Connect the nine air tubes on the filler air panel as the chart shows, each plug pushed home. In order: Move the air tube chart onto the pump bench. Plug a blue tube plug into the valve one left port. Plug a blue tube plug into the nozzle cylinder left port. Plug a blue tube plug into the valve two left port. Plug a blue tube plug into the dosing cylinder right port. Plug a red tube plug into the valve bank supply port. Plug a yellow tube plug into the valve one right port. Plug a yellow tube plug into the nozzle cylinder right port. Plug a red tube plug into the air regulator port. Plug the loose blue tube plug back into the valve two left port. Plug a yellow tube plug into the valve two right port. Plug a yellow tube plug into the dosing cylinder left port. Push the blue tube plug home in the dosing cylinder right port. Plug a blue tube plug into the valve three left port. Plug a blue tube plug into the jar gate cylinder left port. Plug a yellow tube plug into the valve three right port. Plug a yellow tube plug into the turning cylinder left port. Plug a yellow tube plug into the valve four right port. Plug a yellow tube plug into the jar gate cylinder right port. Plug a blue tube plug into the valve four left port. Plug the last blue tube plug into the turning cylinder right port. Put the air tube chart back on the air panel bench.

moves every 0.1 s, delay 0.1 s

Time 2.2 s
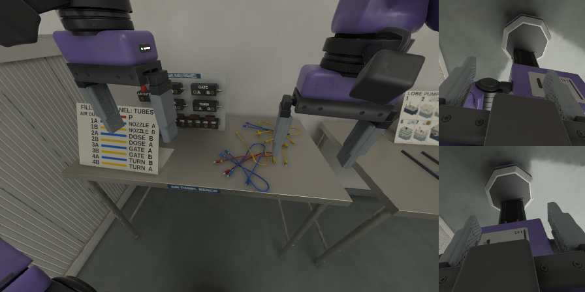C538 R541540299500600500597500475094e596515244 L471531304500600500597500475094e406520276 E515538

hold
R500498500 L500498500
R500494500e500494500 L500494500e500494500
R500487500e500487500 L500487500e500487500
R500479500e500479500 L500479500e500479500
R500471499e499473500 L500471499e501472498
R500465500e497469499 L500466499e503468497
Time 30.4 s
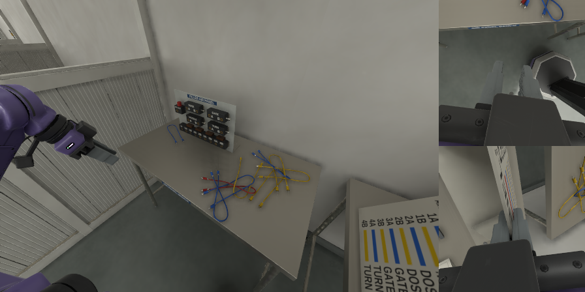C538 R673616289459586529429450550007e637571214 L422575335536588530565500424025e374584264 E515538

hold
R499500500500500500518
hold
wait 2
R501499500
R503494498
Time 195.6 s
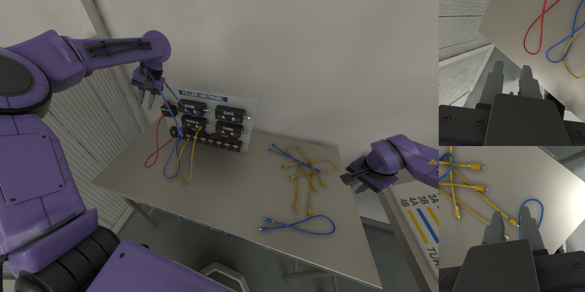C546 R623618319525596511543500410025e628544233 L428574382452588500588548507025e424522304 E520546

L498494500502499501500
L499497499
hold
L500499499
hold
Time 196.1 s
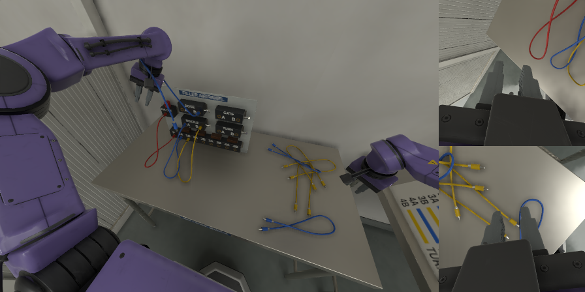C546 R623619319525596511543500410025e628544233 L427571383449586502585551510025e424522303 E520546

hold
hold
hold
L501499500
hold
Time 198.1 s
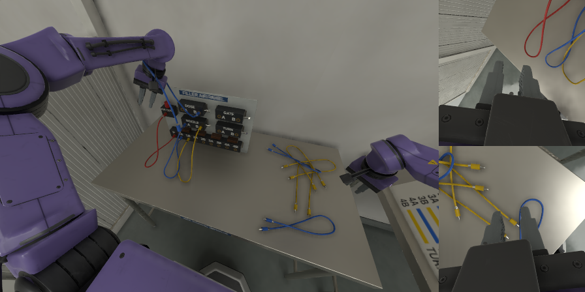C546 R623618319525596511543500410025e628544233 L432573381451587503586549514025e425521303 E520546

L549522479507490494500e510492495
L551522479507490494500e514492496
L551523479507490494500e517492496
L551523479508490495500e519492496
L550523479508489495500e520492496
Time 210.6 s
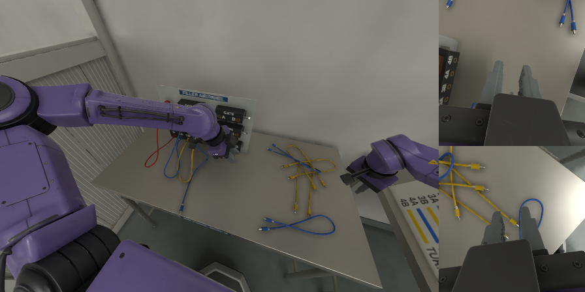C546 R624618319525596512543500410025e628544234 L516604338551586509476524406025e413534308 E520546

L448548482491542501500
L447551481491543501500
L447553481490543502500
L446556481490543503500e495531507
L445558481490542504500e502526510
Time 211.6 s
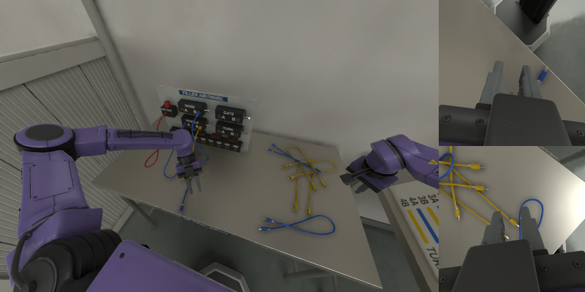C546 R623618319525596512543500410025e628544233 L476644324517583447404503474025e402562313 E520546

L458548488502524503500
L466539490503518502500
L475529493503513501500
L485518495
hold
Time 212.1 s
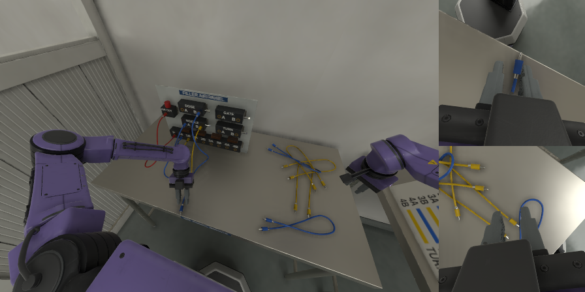C546 R624619319525596512543500410025e628544234 L462660320499584446400500501025e402567315 E520546

L497503499501502500500
L499501500
hold
hold
L498505498499500500500
L497510496
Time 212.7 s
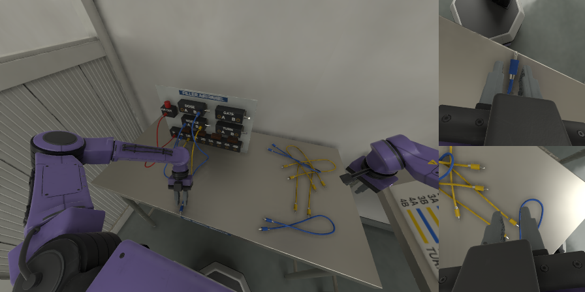C546 R623619319525596512543500410025e628544234 L461661320498585447400500504025e402568314 E520546

L496515496498500500500
L496517496
L497517498
L499516499
L500511500
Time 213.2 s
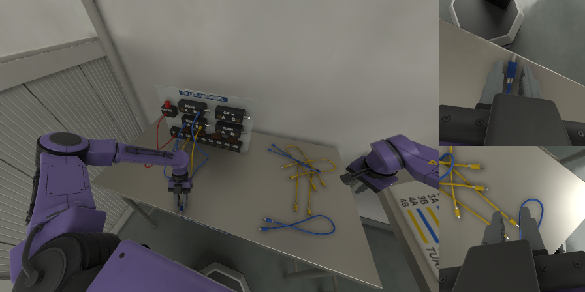C546 R623619319525596512543500410025e628544234 L460666319498584445400500504025e403570315 E520546

hold
hold
hold
hold
L499500500500500500475
hold
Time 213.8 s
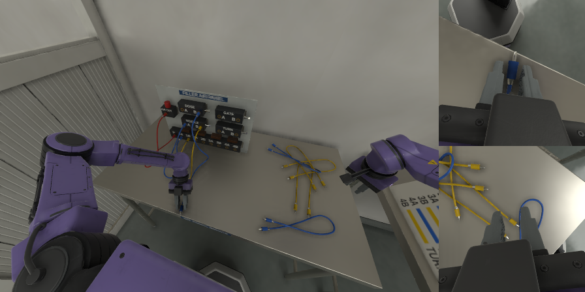C546 R623619319525596512543500410025e628544234 L460669319498584446400500504025e404571316 E520546

hold
L500500500
L500495500
L500487500
L500473500
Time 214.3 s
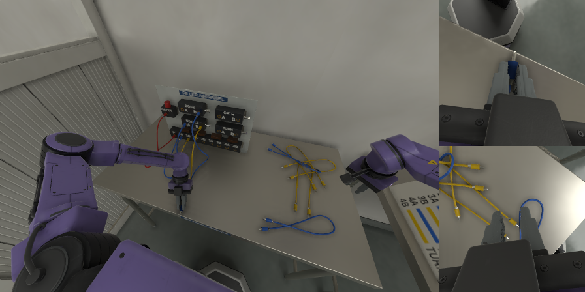C546 R623619319525596512543500410025e628544234 L460669319498584445400500504013e404571316 E520546

L501457499e484487486
L508449502501496499500
L522449506503488497500
L537459512506480496500
L549473517509473494500
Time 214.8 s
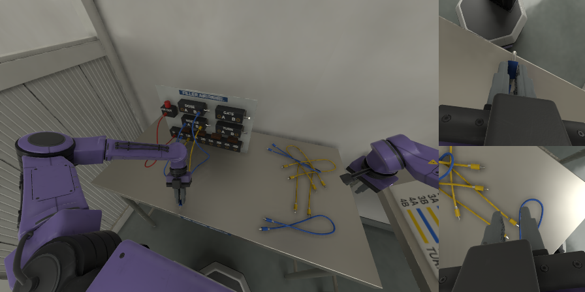C546 R624618319525596512543500410025e628544234 L463653320502585448400502498013e399566312 E520546

L556484521511469494500
L558491523513467494500
L559494524514466494500
L558494524515466495500
L557495525515465496500e520489513
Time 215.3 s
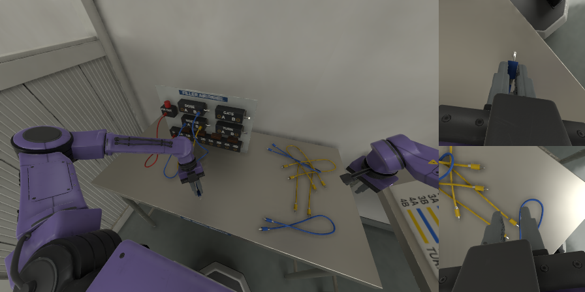C546 R623618319525596511543500410025e628544234 L483647328525591466409511461013e400563312 E520546

L556496526515465498500e527484516
L552497527513465498500
L547499528512465498500
L540502531510464497500
L532505534508464497500e537482514
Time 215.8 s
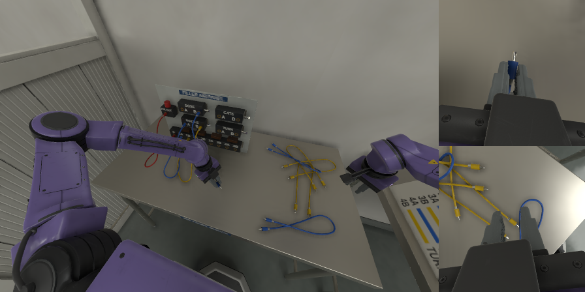C546 R623618319525596511543500410025e628544234 L502646338535594496435522428013e410557318 E520546

L526508536507464496500e536487513
L521510538506465495500
L518511539506465495500
L517512539506465496500
L516512539506466496500
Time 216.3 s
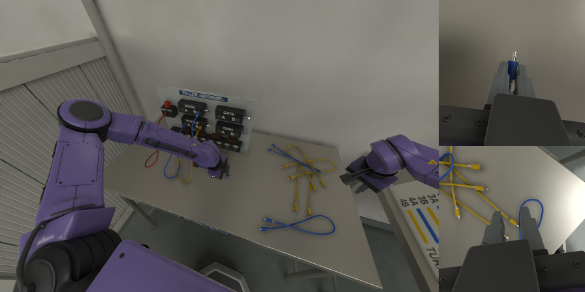C546 R623619319525596512543500410025e628544234 L512650351535591520474530408013e424552323 E520546

L515512539507466497500e536508511
L510510539508465497500e530510509
L502508539509465497500e527513508
L488504539511465497500e517510505
L472500538513465498500e507508503
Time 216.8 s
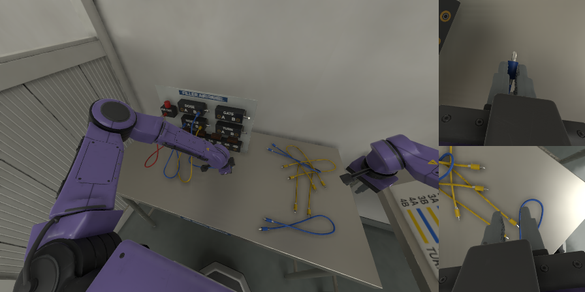C546 R623618319525596512543500410025e628544234 L515654366524588542517539409013e436554327 E520546

L456496537514465499500
L444492535516465500500
L436489535517465502500
L432488534517465504500e491498498
L430488533516466506500e495500499
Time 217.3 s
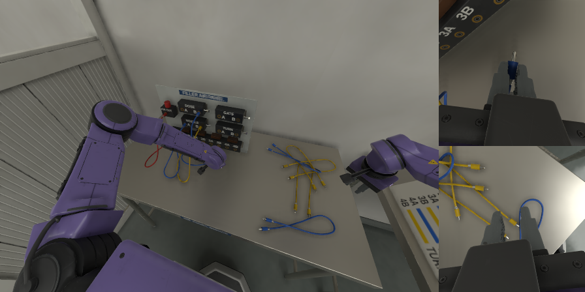C546 R623618319525596512543500410025e628544234 L498652379501577563553553434013e436555327 E520546

L430488532516466507500e498501500
L432491536514468509500e504505502
L437498543512472509500e510513505
L447508549508478508500
L461517553
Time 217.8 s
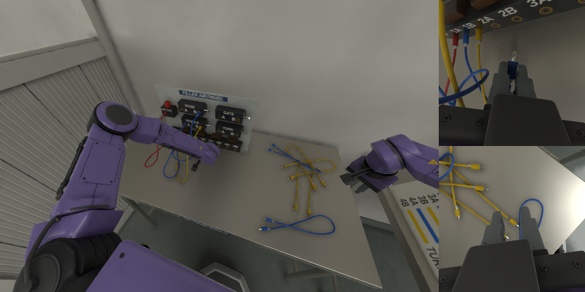C546 R623618319525596512543500410025e628544234 L473649393467564570568568471013e435556328 E520546

L473522548
L483521539501498501500
L489516527
L494510515
hold
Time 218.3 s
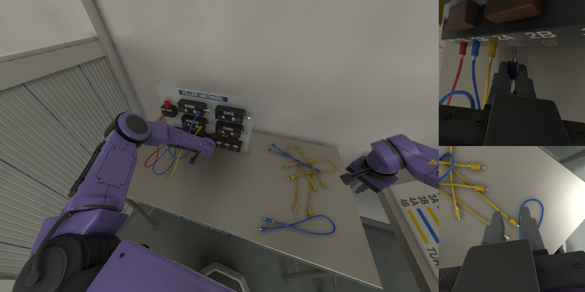C546 R623618319525596512543500410025e628544233 L464655408459560568568570479013e440565330 E520546

hold
hold
hold
hold
hold
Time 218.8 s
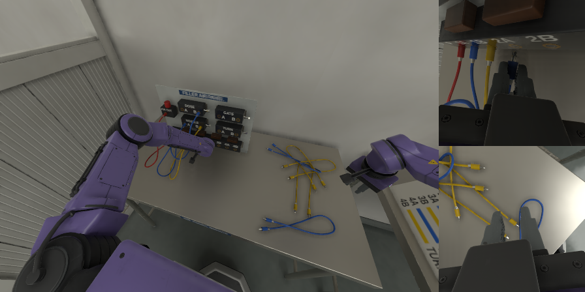C546 R623618319525596512543500410025e628544234 L463656410459560568568570479013e441566330 E520546

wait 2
L501498501501500500500
L502498503
L503498506
L504499508501500500500
L504499509
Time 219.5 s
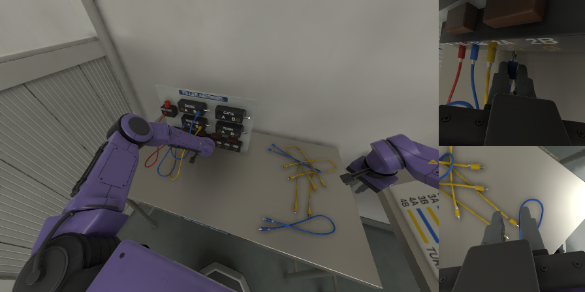C546 R623618319525596512543500410025e628544234 L464656410459560569568571479013e441566330 E520546

L504499510
L504499510
L505499512
L506500514
L506500515e504509500
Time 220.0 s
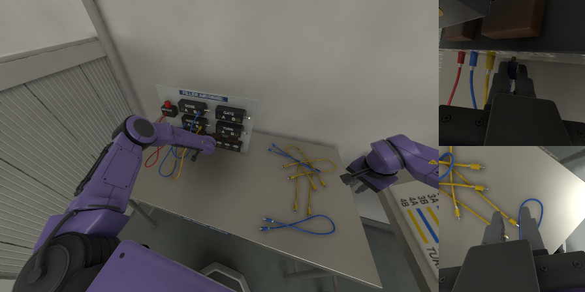C546 R624618319525596512543500410025e628544234 L465656414458560569568571479013e444568331 E520546

R501501501 L506500515e504508500
L505500514
L505499512
L504499511
L503499506
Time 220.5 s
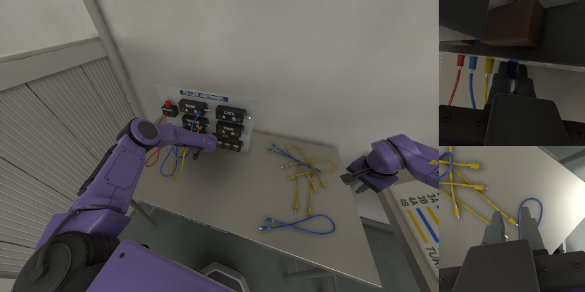C546 R624618319525596512543500410025e628544235 L466656416457560568568571479013e446570332 E520546

L501499500
L501499499
L501499499
hold
R500500500 L500499499
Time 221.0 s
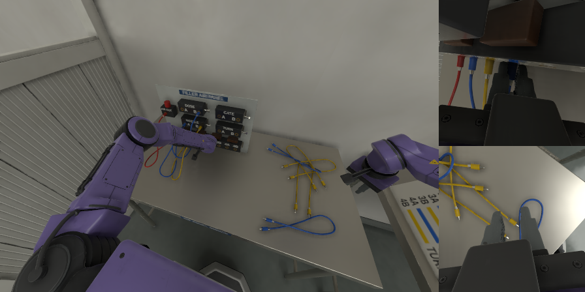C546 R624618319525596511543500410025e628544233 L466656414458559569568571480013e445569330 E520546

hold
hold
hold
hold
hold
L501499499500500500512
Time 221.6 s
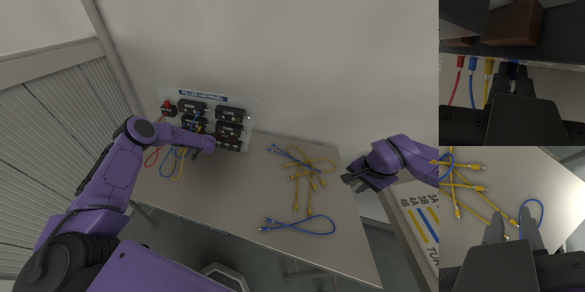C546 R623618319525596511543500410025e628544233 L465656414459559569568571480013e444568330 E520546

hold
hold
L500500500
R503500499 L501497496
R509500497 L505492487
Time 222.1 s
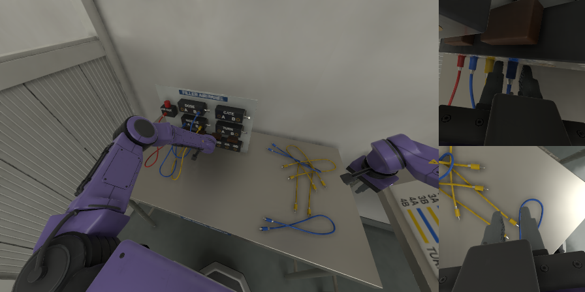C546 R623618319525596512543500410025e628544234 L466655415459559569568571480025e444568331 E520546

R519500493 L510483475
R529500489 L515474465e490474496
R540499484 L521466456e491470495
R550499481 L526460451
R553500480 L530456448
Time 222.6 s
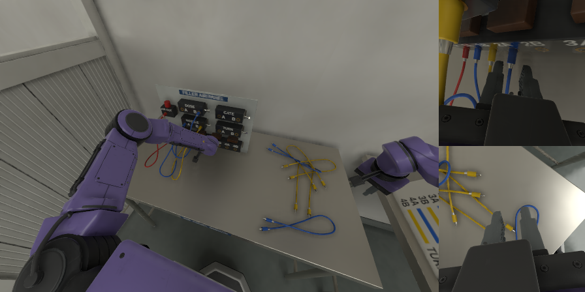C546 R631618317525596512543500410025e629545230 L469649406459559569568571479025e441562329 E520546

R551500481 L532454446
R544501484 L532453446e506462488
R534500488 L532452445e509463487
R523500492 L529450447e507463485
L525448449499500499500
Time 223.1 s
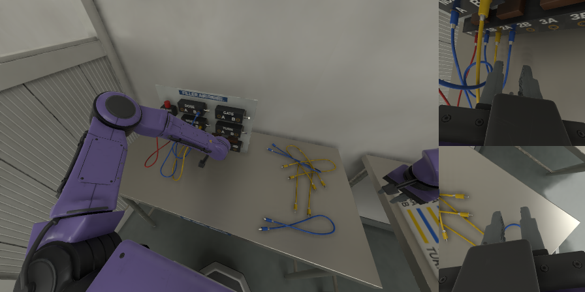C546 R648618310524596512543500410025e632550222 L481633386460559570568570479025e442547326 E520546

L512444459496501498500
L494441474493503495500e460469476
L476440490490504494500e436480475
R499499500 L462441503487505492500e421494473
R499498500 L456442511486506492500e421504472
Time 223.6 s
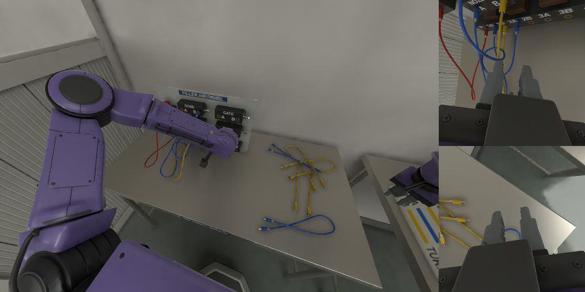C546 R651619309524596512543500410025e632550221 L484612372463564567570567474025e434535318 E520546

L453443515485506492500e427512471
L453443515485507493500
L453443515485507494500
L452444515484508494500
L449447516484509494500
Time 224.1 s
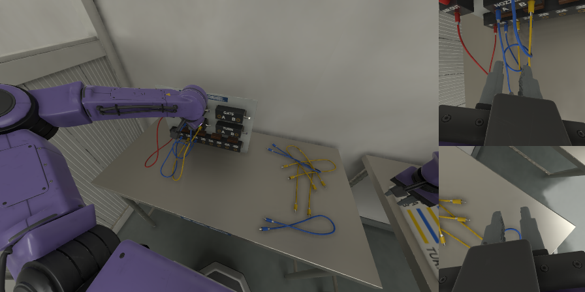C546 R652618309525596512543500410025e632550220 L468591377476579556573553457025e408538307 E520546

R499500501 L445454517483511493500e474517486
L440463519484514492500
L436477521484517490500
L434491522486519488500
L432503523486521487500
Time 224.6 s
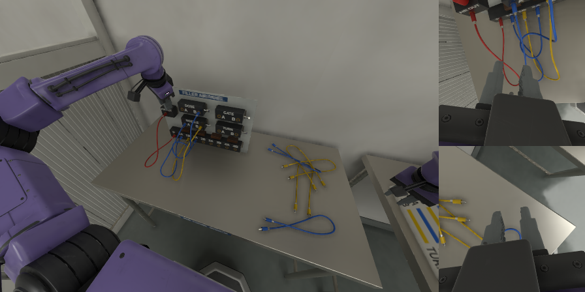C546 R652618309525596512543500410025e632550221 L448574383491591541569535436025e397544301 E520546

L431510522487521486500
L433512521487520487500
L439512519488519488500
L448509516490516491500
L460507513492513493500
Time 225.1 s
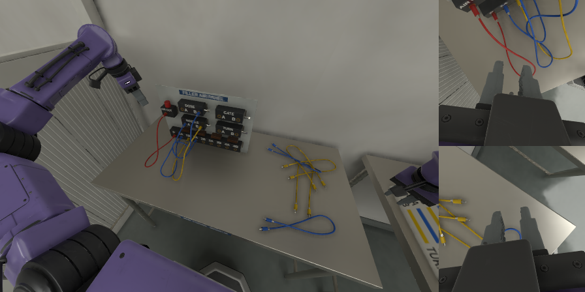C546 R652618309525596512543500410025e632550221 L423576391516596522553510416025e395550302 E520546

R501500499 L473504509495509496500
L485502505497505498500
hold
R500500499
hold
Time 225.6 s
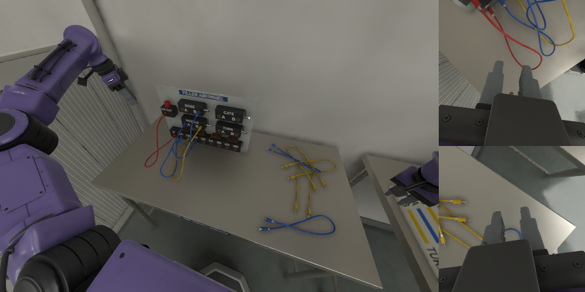C546 R652618309525596512543500410025e632550220 L412578394525596512543500410025e400549307 E520546

L500500500
hold
L500500500 B501500503
B503500512
B507500527
R499500502 L498501500 B510500543
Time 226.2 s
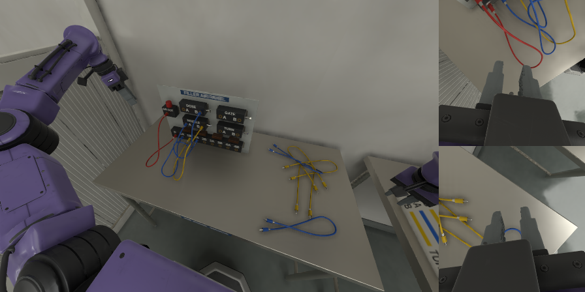C546 R652618309525596512543500410025e632550219 L412578395525596512543500410025e401549309 E520546

R498500504500499500500 B513501556
R497500504 L496502501 B516501567
B518501574
L498500499 B519501578
L499500499500499500500 B519501581
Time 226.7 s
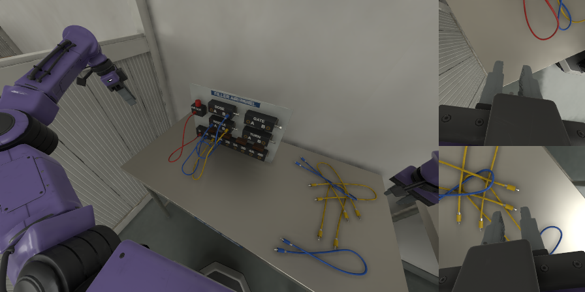C546 R651618310524596512543500410025e632550216 L411578394525596512543500410025e402549309 E520546

R500499500 B519501581
B518501577
B517501569
B515501559
L501499499 B512501547
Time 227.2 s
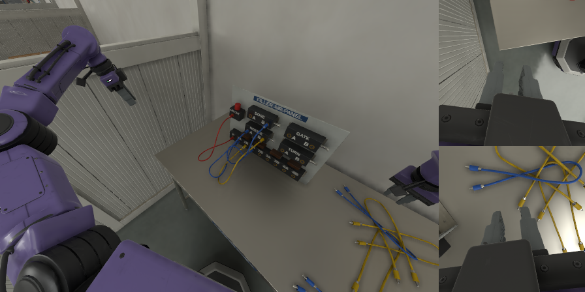C546 R651618310525596512543500410025e632550217 L411578394525596512544500410025e401549308 E520546

R501500498 L502498499 B508500533
R501500497 L502498499 B504500517
R501500496 L502498499
L503499499500501500500
hold
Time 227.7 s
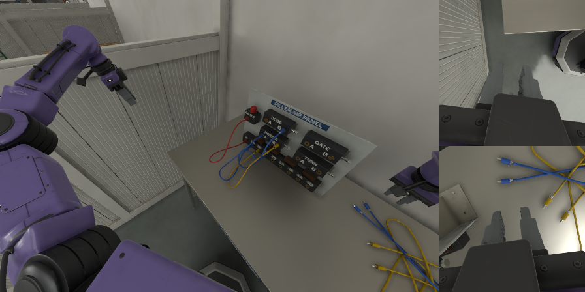C546 R652618309525596512543500410025e632550221 L411578394525596512544500410025e400549307 E520546

hold
hold
R500500500
hold
hold
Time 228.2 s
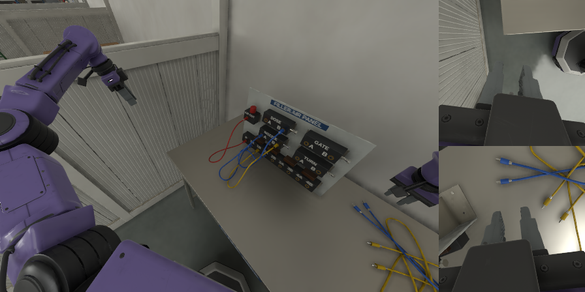C546 R652618309525596512543500410025e632550220 L412578394525596512543500410025e400549307 E520546

R500500500 E497500
E479500
E448500
E416500
E395500
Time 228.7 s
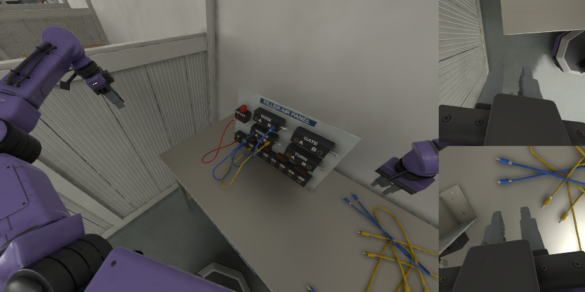C546 R643618324523596514553500415025e633550233 L395578384523596514552500414025e393549296 E514546

E397500
E420500
hold
hold
hold
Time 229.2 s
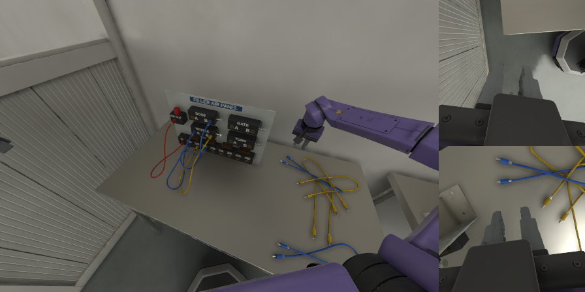C546 R593618373515596523583500444025e621550287 L343578326515596523582500443025e376549245 E490546

hold
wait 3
R501501499500501500500
R506507497498506501500
R514517491495516503500
R526531484491530505500e499504504
